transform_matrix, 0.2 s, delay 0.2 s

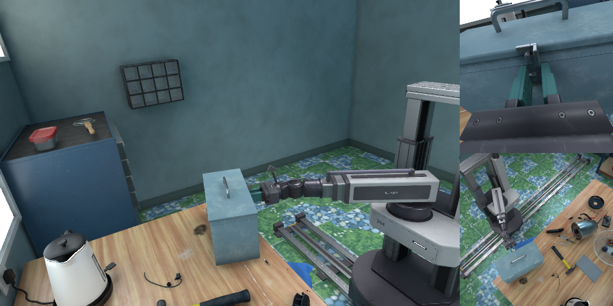R 597 -303 158, 95 -31 0, -31 -95 1, 18. Base. Camera 1073 587 774, -38 -84 -39, -89 45 -9
matrix: 0.009 -0.311 0.950 0.597 0.012 -0.950 -0.311 -0.303 1.000 0.014 -0.005 0.158; gripper: 0.018
base: 0.000 0.000 0.000

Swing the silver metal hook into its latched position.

matrix: 0.012 -0.312 0.950 0.598 0.032 -0.950 -0.312 -0.302 0.999 0.034 -0.002 0.159; gripper: 0.043
